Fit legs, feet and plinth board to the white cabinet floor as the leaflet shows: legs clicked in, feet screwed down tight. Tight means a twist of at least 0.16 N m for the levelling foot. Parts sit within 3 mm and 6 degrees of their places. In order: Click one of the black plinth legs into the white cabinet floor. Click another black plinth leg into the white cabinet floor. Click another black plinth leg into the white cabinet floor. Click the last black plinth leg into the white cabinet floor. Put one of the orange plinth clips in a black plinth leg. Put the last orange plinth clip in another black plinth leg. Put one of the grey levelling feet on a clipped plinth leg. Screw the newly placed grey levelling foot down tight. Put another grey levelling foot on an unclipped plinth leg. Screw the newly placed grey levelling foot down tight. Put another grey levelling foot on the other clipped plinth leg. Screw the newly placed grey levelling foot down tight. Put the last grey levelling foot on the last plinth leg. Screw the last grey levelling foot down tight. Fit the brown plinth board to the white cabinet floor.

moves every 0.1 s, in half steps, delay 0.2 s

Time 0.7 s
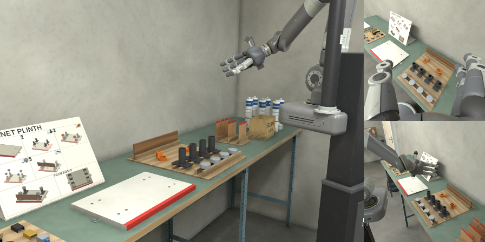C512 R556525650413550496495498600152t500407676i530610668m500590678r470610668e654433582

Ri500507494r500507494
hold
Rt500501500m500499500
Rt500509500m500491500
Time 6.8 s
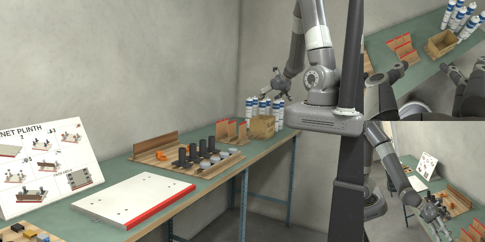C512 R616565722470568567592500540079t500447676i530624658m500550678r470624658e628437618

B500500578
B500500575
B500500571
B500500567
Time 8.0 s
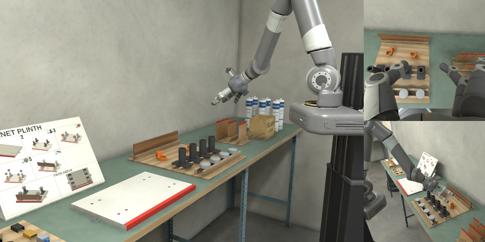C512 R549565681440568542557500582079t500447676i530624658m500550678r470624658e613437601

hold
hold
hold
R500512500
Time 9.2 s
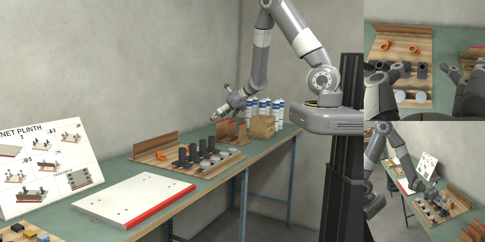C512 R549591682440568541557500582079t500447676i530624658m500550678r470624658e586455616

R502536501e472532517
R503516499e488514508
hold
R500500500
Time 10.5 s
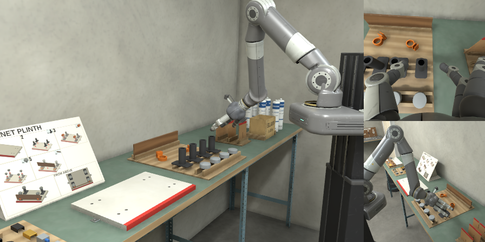C512 R549596682440568542557500582079t500447676i530624658m500550678r470624658e584457617

R500412500
R500436500
R501460503e548472482
R499482502e526486495
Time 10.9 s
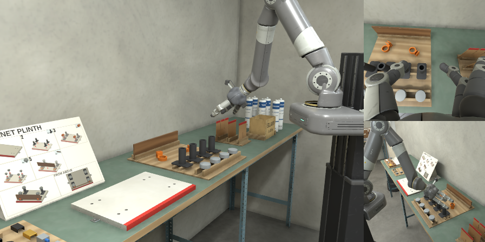C512 R549578682440568542557500582079t500447676i530624658m500550678r470624658e600444607

R499494502
R498500499500500500500
hold
R500500500
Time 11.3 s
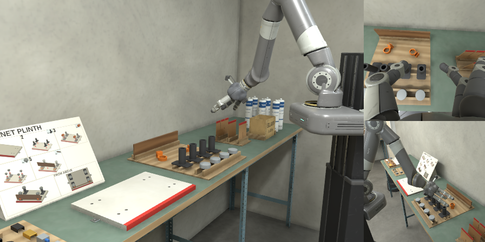C512 R549575682440568542557500582079t500447676i530624658m500550678r470624658e603442606

hold
hold
R501500498
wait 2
R500514500
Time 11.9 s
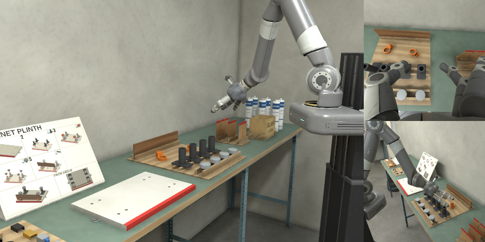C512 R550575682440568542557500582079t500447676i530624658m500550678r470624658e603442606

R500532500
R499558502
R497580501
R498590499
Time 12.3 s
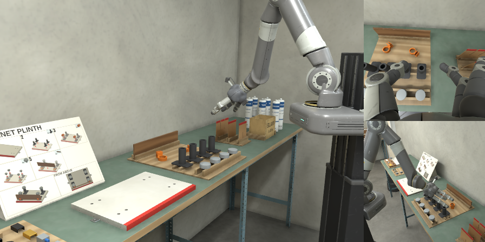C512 R549580682440568542557500582079t500447676i530624658m500550678r470624658e596447610

R500586500
R502564501500502500500
R502540501
R501518498
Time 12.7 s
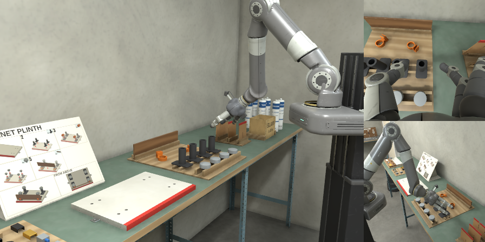C512 R549599682440568542557500582079t500447676i530624658m500550678r470624658e580461619

hold
hold
hold
hold
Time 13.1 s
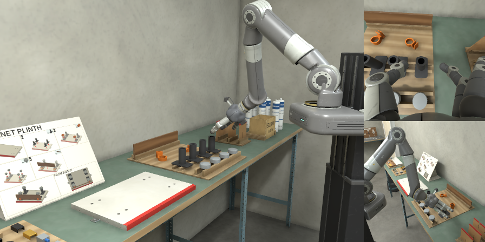C512 R549603682440568542558500582079t500447676i530624658m500550678r470624658e578463620

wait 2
R496508500t500508500i500501499m500492500r500501499
R490518503t500512500m500488500
R481530505501498498500t500512500m500488500e482526514
R474540507t500512500m500488500
R476546508t500512500m500488500
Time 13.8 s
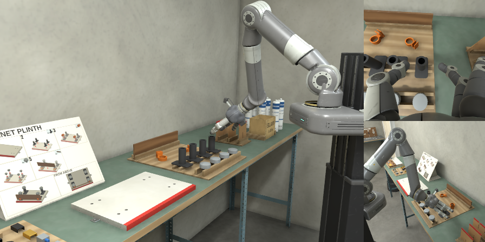C512 R548605683440568542558500582063t500455676i530623658m500541678r470623658e575467621

R481544505t500513500m500488500
R488534504t500513500m500489500
R497522503t500505498i500501499m500493498r500501499
R500512500t500516494i500499501m500477491r500499501
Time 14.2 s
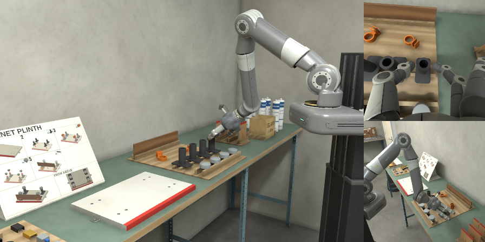C512 R543615684441569542557499582036t500468676i530623659m500527678r470623659e569476624

Rt500527488i500495504m500459479r500495504
Rt500535484i500492506m500451472r500492506
Ri500491507r500491507
Ri500492506r500492506
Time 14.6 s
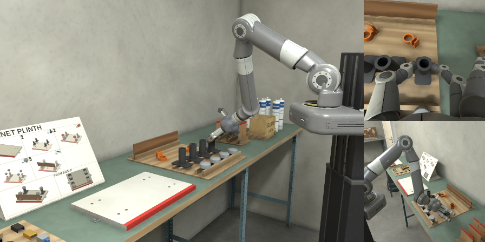C512 R542617685440569542557499582028t500472675i530619662m500524677r470619662e568477624

Rt500533485i500492505r500492505
Ri500492505r500492505
Ri500493504r500493504
Ri500492504r500492504
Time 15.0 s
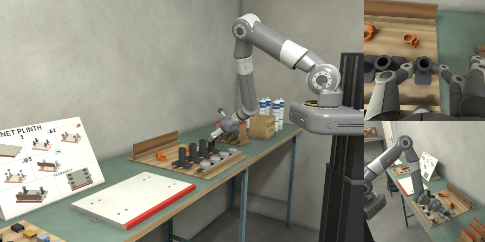C512 R542617685440569542557499582028t500473675i530608669m500524677r470608669e568477624

hold
Ri500494503r500494503
Ri500494503r500494503
hold
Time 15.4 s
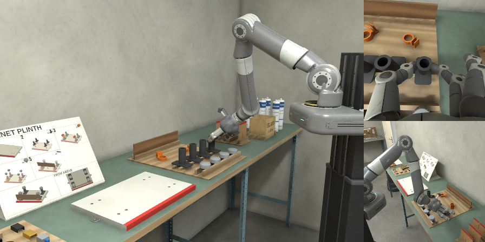C512 R542617685440569542557499582028t500473675i530600674m500524677r470600674e568477624

hold
Re511496511
Re525490525
Re533486532
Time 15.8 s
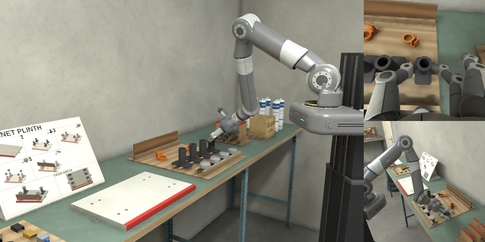C512 R542617685440569542557499582028t500473675i530595676m500524677r470595676e569477625

Re534486534
Re534488534
Re535490533
hold
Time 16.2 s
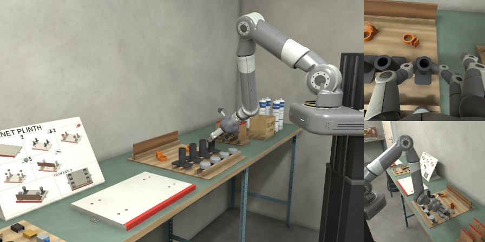C512 R542617685441568542557499582028t500473675i530595676m500524677r470595676e576474632

hold
hold
R500488500e515486501
R500470500
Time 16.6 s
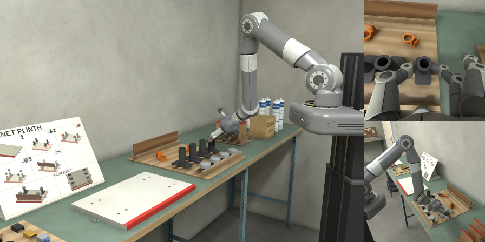C512 R542617685441569542557499582028t500473675i530595676m500524677r470595676e578474634

R499444497
R495422492
R484412479
R474416462e545430438
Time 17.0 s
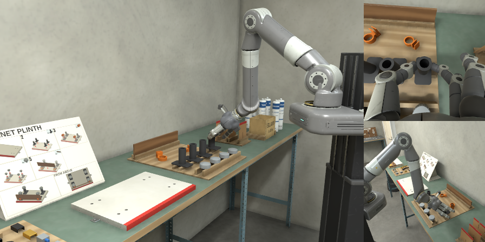C512 R542608684441569542557499582028t500473675i530595676m500524677r470595676e585463628

R455434440
R442456422498498499500
R446478428
R460492448
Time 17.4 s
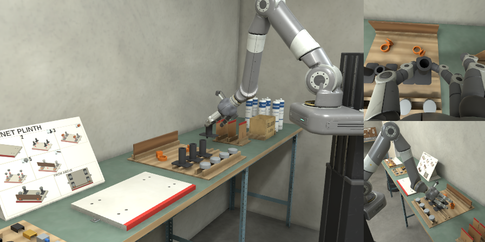C512 R535592674440569541557500582028t500473675i530595676m500524677r470595676e591451613

R469500458
R470502456
R468502456e471506448
R469500458e463510430
